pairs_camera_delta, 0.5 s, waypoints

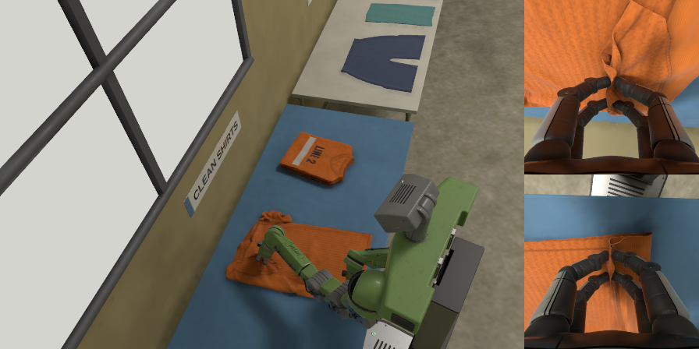R 406 506 1952, 13 65 75, -31 74 -59, 0, tips 19 -9 146, 18 7 147, -18 6 147, -18 -10 147. L 0 392 2100, -22 51 83, -31 77 -55, 0, tips 18 8 144, 18 -8 144, -18 -8 144, -18 6 144. Base. Camera 2710, -13 -64 -76

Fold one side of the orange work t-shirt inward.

R: position x=+3 y=-4 z=+10 rotation rx=-15.5 ry=-2.3 rz=+4.7 thumb thumb_x=+0 thumb_y=+34 thumb_z=-24 index index_x=+0 index_y=-47 index_z=-40 middle middle_x=+0 middle_y=-48 middle_z=-41 ring ring_x=+0 ring_y=+48 ring_z=-38 | L: position x=+8 y=-5 z=+17 rotation rx=-2.4 ry=-0.6 rz=+0.4 thumb thumb_x=+0 thumb_y=-27 thumb_z=-18 index index_x=+0 index_y=+39 index_z=-29 middle middle_x=+0 middle_y=+39 middle_z=-29 ring ring_x=+0 ring_y=-38 ring_z=-30 | base forward=+0 left=+0 turn_left=+0.0
